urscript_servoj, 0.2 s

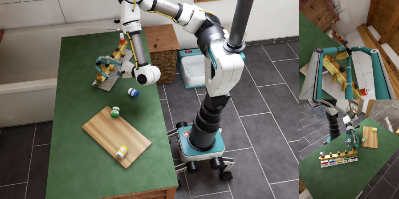R joints 125 11 -135 127 -137 112 27, 585 -204 1029, 85 -52 -12, -40 -77 50, 26, tips 0 -21 198, 11 7 198, -21 12 199. Torso joints 297. Base. Camera 446 681 1891, -8 -58 -81, -99 15 -1
servoj([2.1746, 0.1983, -2.3506, 2.2200, -2.3850, 1.9633, 0.4671])
rq_move(217)
set_thumb([0.000, -0.021, 0.198])
set_index([0.011, 0.007, 0.198])
set_middle([-0.021, 0.012, 0.199])
set_torso([0.297])
set_base([0.000, 0.000, 0.0000])

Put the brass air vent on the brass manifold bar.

servoj([2.1570, 0.1928, -2.3587, 2.2102, -2.3953, 1.9647, 0.4746])
rq_move(239)
set_thumb([0.000, -0.003, 0.192])
set_index([-0.010, -0.006, 0.189])
set_middle([0.004, -0.005, 0.188])
